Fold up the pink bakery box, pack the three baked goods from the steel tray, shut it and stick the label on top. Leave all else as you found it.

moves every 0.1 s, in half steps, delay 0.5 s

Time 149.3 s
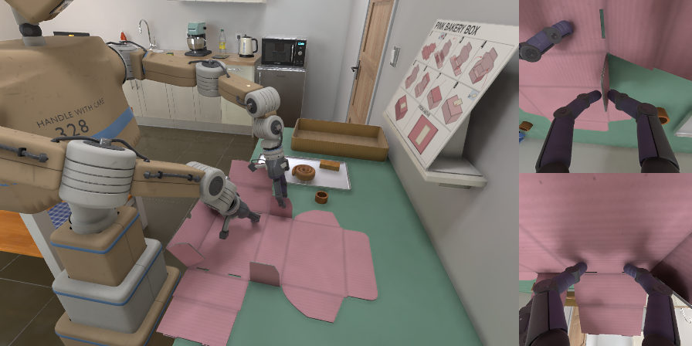C531 R489637415519579558405499531055t500464646i500536646e439553341 L521626421524595480526513596007t500510646i500487646e463545467

L444488513496500491500t500481489i500527484
L439494513496500491500t500480488i500529481
L436502514498500492500i500530482
L437512512498502492500
L443520510498502492500t500481489
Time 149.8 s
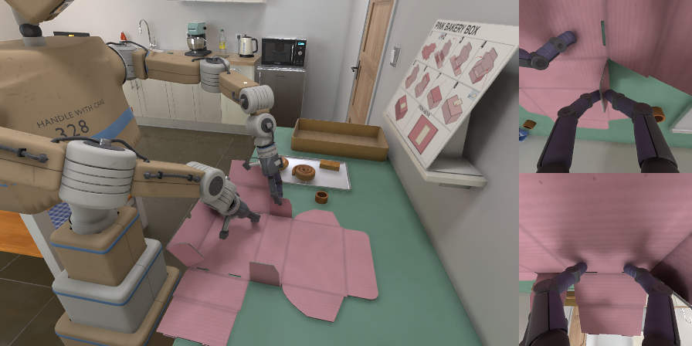C531 R489637415519579558405500531055t500464646i500536646e439553341 L516624423528594480526512596000t500506646i500490647e464544475

L446526510498502492500
L454528508500502493500
L464528507499500495500
L471526506499500497500
L476522505501502498500
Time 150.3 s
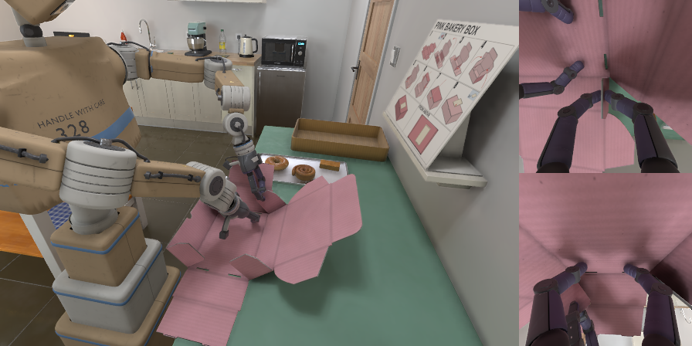C531 R489637415519579558405500531055t500464646i500536646e439553341 L503624426537590478527513595000t500504645i500491646e465546490

hold
hold
hold
R491518499 L490506501499500502500
R489518498498498499500 L487508502
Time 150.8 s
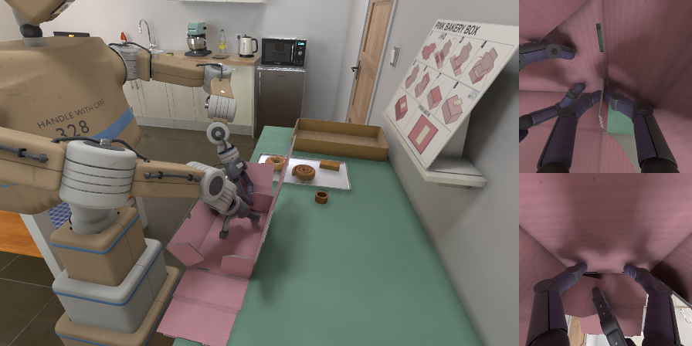C531 R489637415519579558405500531055t500464646i500536646e439553341 L495630427543587476527512595000t500504645i500491646e463552496

R488518500 L485512503502498501500
R487518499497498501500 L483512502
R484518500496496500500 L481514501501498503500
R484518500i500508502 L483514502
R484518500 L483514502
R485518498497498501500t500499500i500510502 L483516502502500504500
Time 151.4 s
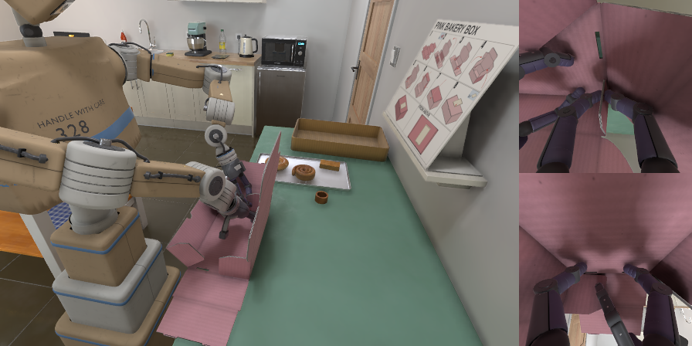C531 R488637415519579559405500531055t500463646i500535646e439553340 L494632428544587476527513595000t500504645i500491646e462553496

Ri500511502 L483516502
Rt500501500i500512502
Rt500502500
Ri500513502
R489512496t500500499i500516502
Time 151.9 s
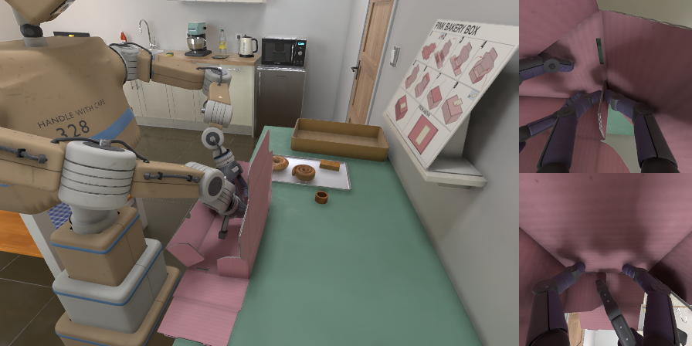C531 R487637415518579559404500529055t500461647i500533646e439553340 L492634428545586477525513596000t500504645i500491646e462555496

R492488490i500517502
R493460480496498500500i500518501
R491440455498494499500
R484440425501492498500t500500501i500498499
R477444410503490499500i500491499
R472442405504488500500i500489499
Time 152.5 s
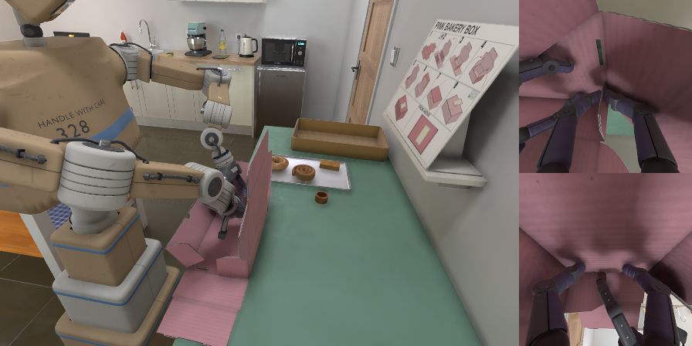C531 R487637415517579559404499529057t500461646i500535647e439553339 L492634428545587477524513596000t500504644i500491646e462555496

R465438410514490496500e464462400
R459436416523494493500
R453436419530496492500
R447444425533494491500
R438468431539492486500 L490514501
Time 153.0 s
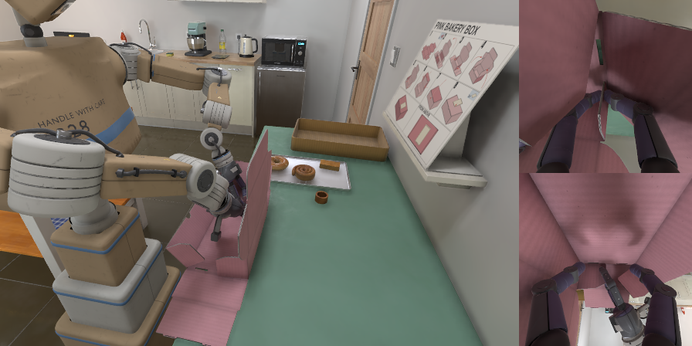C531 R483624399515579560403500523066t500461646i500543647e437543324 L492634428545587477525513596000t500504644i500491646e462555496

R429496440543490479500
R438522452538490478500
R455540469530494485500
R479554485521496492500
R496560495514498496500
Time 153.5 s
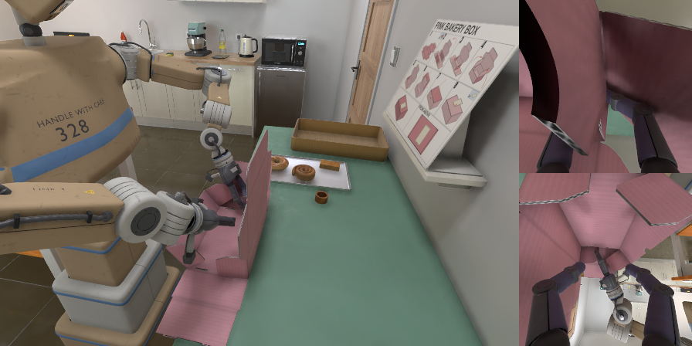C531 R472608378517562576402504519061t500461646i500539647e421538296 L491634428545587477525513596000t500504645i500491646e462555496

R514538499508500498500
R529510498505500499500
R534498497504500498500
R534500497504502500500
R535506495505504508500
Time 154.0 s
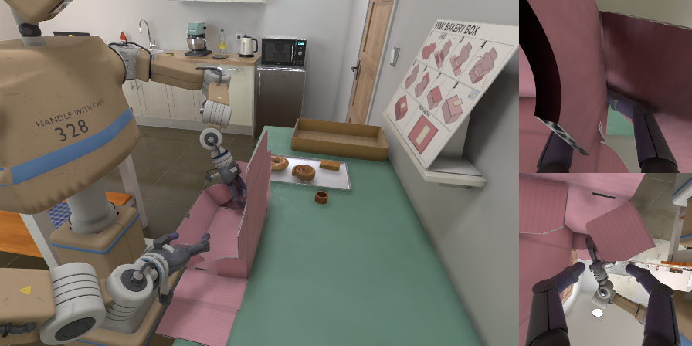C531 R461616370519537591402513515061t500461646i500538647e405552285 L491634428545587477525513596000t500504644i500491646e462555496

R534512497506506513500i500499500
R534518497507508516500
R530522497508508518500i500499500
R518518501i500499500
R507512504
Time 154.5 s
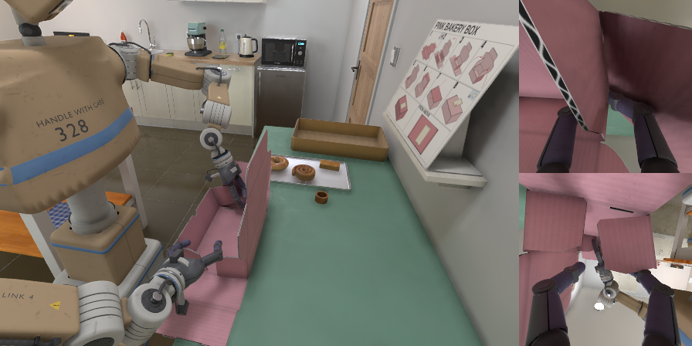C531 R468619369519532593402512516061t500461646i500539647e409558289 L491634428545587477525513596000t500504644i500491646e462555496

hold
Rt500498500
Rt500497500i500497500
R498510503t500496500
Ri500496500
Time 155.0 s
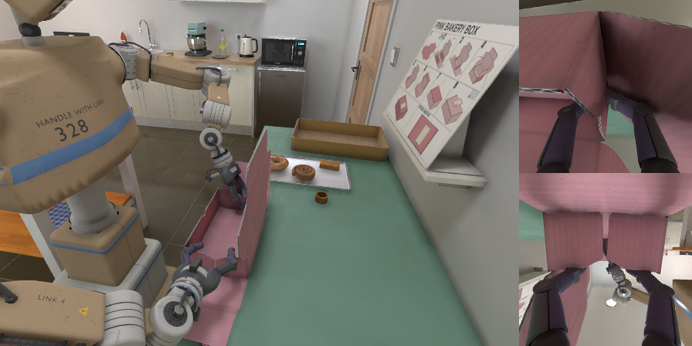C531 R476622368519529594402499520060t500463646i500539647e413564295 L491634428545587477525513596000t500504644i500491646e462555496

Rt500495500 Lt500486493i500523488
Ri500495500 L495506501t500495498i500508497
Rt500495500 L495492501t500501500i500499500
L493456500501502505500t500503500i500498500
Rt500495501 L494414499502502508500t500505500i500496500e512440491
Ri500496500 L496392500502502508500t500520500i500484499e513410489
Re501506505 L498394508503502511500t500531501i500473500e508392498
L497418540496498514500i500478500e495414541
